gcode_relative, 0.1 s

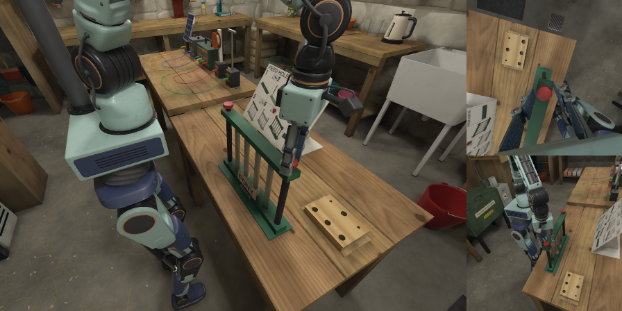R 337 -326 290, -1 0 -100, -87 -49 1, 48. Base. Camera 52 -593 621, 34 68 -65, 89 -46 -1

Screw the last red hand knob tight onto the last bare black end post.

G91 G1 X0.0 Y0.0 Z0.0 A0.0 B0.0 C0.6 S7.7
